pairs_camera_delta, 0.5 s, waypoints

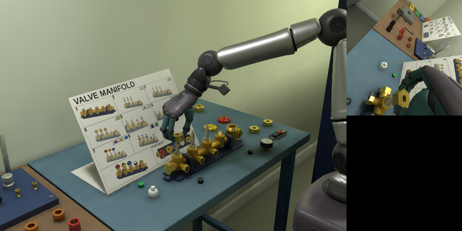R 13 60 1137, -6 88 47, -82 23 -52, 29, tips 16 24 124, 24 67 125, 7 69 125, -10 42 56, -22 42 51. Base. Camera 632, -1 -92 -38

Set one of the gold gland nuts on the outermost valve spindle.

position x=+0 y=+13 z=+6 grip=-15 thumb thumb_x=+3 thumb_y=+32 thumb_z=-12 index index_x=-2 index_y=-14 index_z=-4 middle middle_x=-1 middle_y=-17 middle_z=-6 ring ring_x=+0 ring_y=+0 ring_z=+0 little little_x=+0 little_y=+0 little_z=+0
